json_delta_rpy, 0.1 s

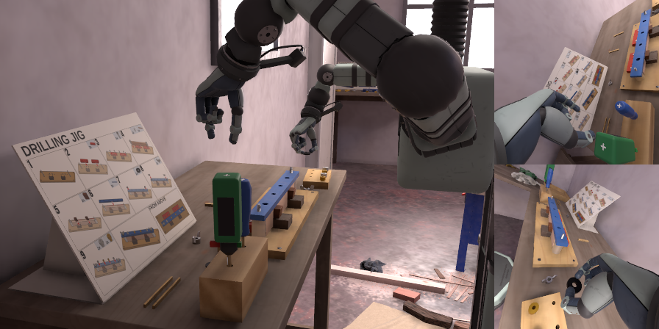R 386 -401 102, -25 23 -94, 69 73 -1, 12, tips 15 22 91, 14 55 92, 5 38 53, -8 36 47. L 409 319 285, 0 -1 -100, -86 51 -1, 26, tips 12 -13 104, 13 -66 105, 5 -36 62, -9 -34 55. Base. Camera 146 1099 432, 27 -94 -23, -96 -27 0

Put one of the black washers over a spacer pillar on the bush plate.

{"right": {"position": {"x": 1.5, "y": 23.3, "z": 4.6}, "rotation": {"roll": 0.3, "pitch": 0.1, "yaw": 1.8}, "grip": 0.00, "thumb": {"thumb_x": 0.0, "thumb_y": 1.0, "thumb_z": 0.0}, "index": {"index_x": 0.0, "index_y": -1.0, "index_z": 0.0}}}
